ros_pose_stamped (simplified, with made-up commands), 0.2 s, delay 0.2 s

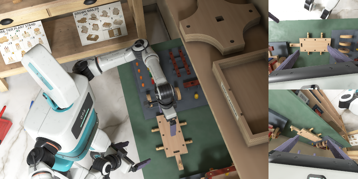R 392 -39 170, 30 64 -71, -91 42 0, 128. L 496 136 203, 0 0 -100, -59 81 0, 128. Base. Camera 735 -601 1587, -27 52 -81, 95 30 -12
right_pose: {position: {x: 0.3916, y: -0.0387, z: 0.1703}, orientation: {x: -0.495, y: 0.780, z: 0.205, w: 0.323}}
right_gripper: {position: 0.1280}
left_pose: {position: {x: 0.4962, y: 0.1364, z: 0.2031}, orientation: {x: 0.311, y: -0.950, z: -0.001, w: 0.000}}
left_gripper: {position: 0.1280}
base: {forward: 0.0000, left: 0.0000, turn_left: 0.000}

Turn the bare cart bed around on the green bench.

right_pose: {position: {x: 0.3917, y: -0.0387, z: 0.1703}, orientation: {x: -0.495, y: 0.780, z: 0.205, w: 0.323}}
left_pose: {position: {x: 0.5003, y: 0.1420, z: 0.1639}, orientation: {x: 0.521, y: -0.854, z: 0.000, w: 0.001}}
base: {forward: -0.0001, left: 0.0001, turn_left: 0.000}
